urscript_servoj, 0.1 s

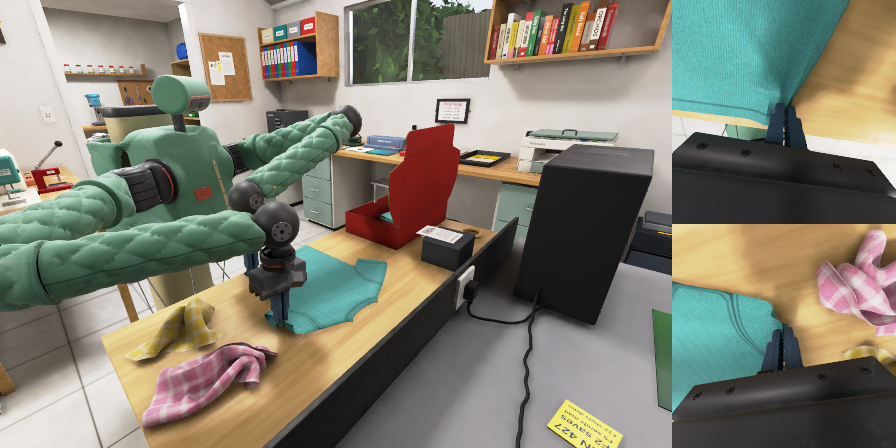R joints 95 67 -92 114 -89 95 -111, 684 -403 35, -3 -6 -100, -37 -93 7, 4. L joints 108 3 -103 112 103 -68 84, 499 -256 20, -2 -6 -100, -36 -93 6, 4. Torso joints 445. Base. Camera 1002 -839 468, -36 85 -39, 92 38 -2
servoj([1.6663, 1.1698, -1.6136, 1.9949, -1.5511, 1.6576, -1.9426]) # right
rq_move(245) # right
servoj([1.8922, 0.0490, -1.7988, 1.9618, 1.7936, -1.1943, 1.4696]) # left
rq_move(246) # left
set_torso([0.445])
set_base([0.000, 0.000, 0.0000])

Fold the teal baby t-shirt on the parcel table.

servoj([1.6913, 1.1205, -1.6126, 1.9799, -1.5474, 1.7394, -1.9111]) # right
rq_move(243) # right
servoj([1.8712, 0.0893, -1.7784, 1.9796, 1.7900, -1.1578, 1.4543]) # left
rq_move(244) # left
set_base([0.000, 0.000, -0.0005])
